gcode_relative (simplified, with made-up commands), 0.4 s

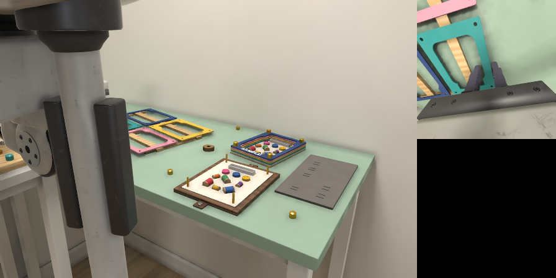R 735 266 51, -1 -1 -100, -84 54 0, 26. Base. Camera -205 -377 371, 91 23 -35, 25 -97 1

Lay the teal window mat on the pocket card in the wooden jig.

G91 G1 X2.7 Y3.8 Z-3.0
